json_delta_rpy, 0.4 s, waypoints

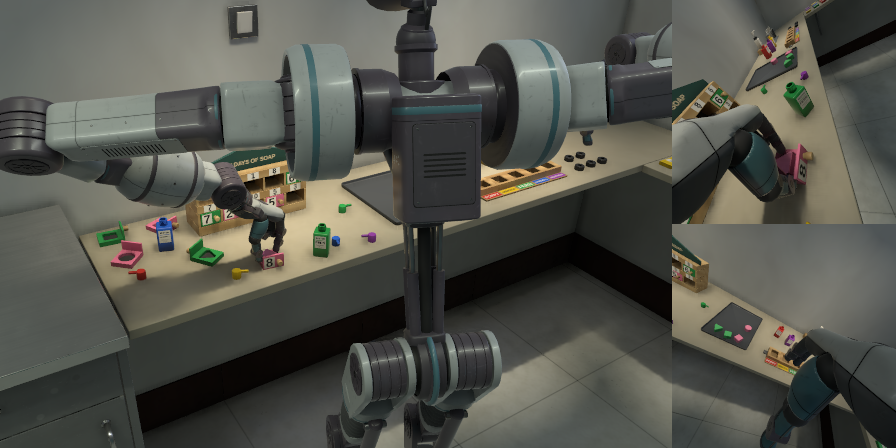R 386 -513 326, -1 0 -100, 97 23 -1, 119, tips 21 -14 152, 30 130 154, 6 130 155. L 381 258 35, 0 1 -100, -70 71 1, 26, tips 21 -26 153, 22 -90 155, 9 -54 84. Camera -1004 349 897, 85 -16 -49, -18 -98 2

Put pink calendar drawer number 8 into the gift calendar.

{"right": {"position": {"x": 0.5, "y": -0.5, "z": -0.6}, "rotation": {"roll": -0.1, "pitch": 0.1, "yaw": -0.3}, "thumb": {"thumb_x": -0.1, "thumb_y": 0.1, "thumb_z": 0.0}, "index": {"index_x": 0.0, "index_y": -0.1, "index_z": 0.0}, "middle": {"middle_x": -0.1, "middle_y": 0.0, "middle_z": 0.0}}, "left": {"position": {"x": -2.3, "y": -1.6, "z": 16.0}, "rotation": {"roll": -0.3, "pitch": 0.0, "yaw": -0.5}, "grip": 0.23, "thumb": {"thumb_x": 0.0, "thumb_y": 2.2, "thumb_z": 0.0}, "index": {"index_x": -0.2, "index_y": -1.8, "index_z": 0.0}, "middle": {"middle_x": 0.0, "middle_y": 0.0, "middle_z": 7.3}}}
